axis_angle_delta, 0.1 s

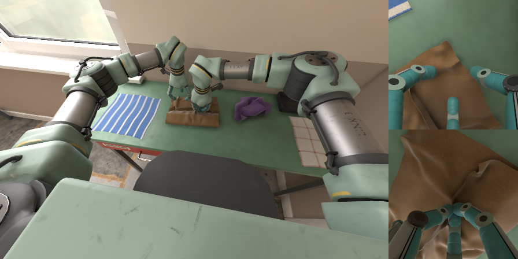R 538 58 771, 20 2 -98, -97 -12 -20, 0, tips 0 -7 147, 7 3 149, -2 4 148. L 609 174 777, 12 1 -99, 98 13 12, 56, tips 0 36 147, 31 -18 146, -31 -18 146. Base. Head 10 56. Camera 97 14 1248, 55 10 -83, 17 -99 0

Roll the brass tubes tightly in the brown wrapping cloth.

right position: 0.0 0.0 0.0; rotation: 0.46 -0.86 -0.21 0.1; gripper: 5.2; thumb: 0.0 3.2 -2.4; index: -4.0 -2.2 -4.1; middle: 3.7 -2.3 -4.0
left position: 2.4 -1.6 0.5; rotation: 0.13 -0.86 0.50 3.1; gripper: 5.6; thumb: 0.0 0.0 0.0; index: 0.0 0.0 0.0; middle: 0.0 0.0 0.0
